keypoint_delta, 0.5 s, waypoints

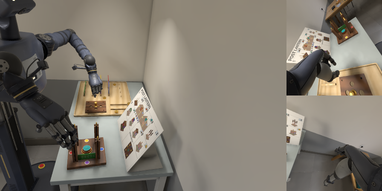R -211 400 418, 0 100 0, 96 0 -27, 96, tips 15 -12 123, 21 106 124, 4 106 125, -13 107 122, -28 104 102. L -254 649 1075, 5 100 3, -48 0 88, 10, tips 15 -29 124, 15 -64 125, 7 -44 74, -9 -40 65, -22 -39 59. Base. Camera 817, 6 50 86, 99 -11 0

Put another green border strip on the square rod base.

R500500500t500500500 L442518682476501490507501508t500500500i500500500m500500500r500500500l500500499 B500500500
